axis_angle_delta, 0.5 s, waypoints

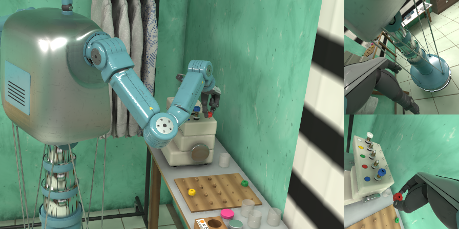R 415 -373 1029, 0 -1 -100, 99 13 0, 9, tips 15 30 124, 16 64 125, 7 44 63. L 127 261 829, -1 9 -100, 8 99 9, 96, tips 15 12 123, 21 -106 124, 4 -106 125. Base. Camera -889 -1500 1752, 64 65 -40, 73 -68 6

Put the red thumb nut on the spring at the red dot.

right position: 4.3 10.7 1.9; rotation: 0.92 0.21 0.33 0.4; gripper: 0.0; thumb: 0.1 1.1 -0.3; index: 0.1 -1.0 -0.3; middle: 0.0 0.0 0.0
left position: 0.0 0.0 0.0
base: 0.0 0.0 0.0
